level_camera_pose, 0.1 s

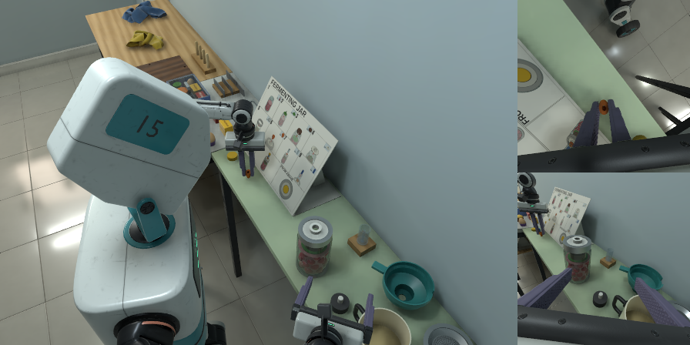R 148 846 469, 31 44 84, 94 0 -34, 128. L -79 993 1024, 0 100 0, -100 0 7, 18. Base. Camera 1035, -3 70 72, 100 4 0
R537711367531544584594500466128 L480748506500600500400500507018 B500500500

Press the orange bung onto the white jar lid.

L484739500500600500400500506000
